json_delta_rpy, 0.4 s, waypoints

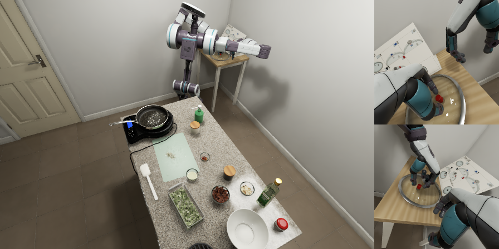R 523 -379 941, 0 0 -100, 94 35 0, 52, tips 21 22 153, 33 95 155, 9 94 154. L 603 -220 918, 0 0 -100, -74 67 0, 15, tips 21 -33 153, 23 -82 155, 9 -54 86. Base. Camera -1805 -561 2128, 65 21 -73, 32 -95 1

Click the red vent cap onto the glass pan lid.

{"right": {"thumb": {"thumb_x": -0.1, "thumb_y": -0.3, "thumb_z": 0.2}}, "left": {"position": {"x": 0.0, "y": 0.0, "z": 4.5}, "grip": 0.12, "thumb": {"thumb_x": 0.1, "thumb_y": -1.0, "thumb_z": 0.0}, "index": {"index_x": -0.2, "index_y": -0.6, "index_z": -0.1}, "middle": {"middle_x": 0.0, "middle_y": 0.1, "middle_z": 3.6}}}
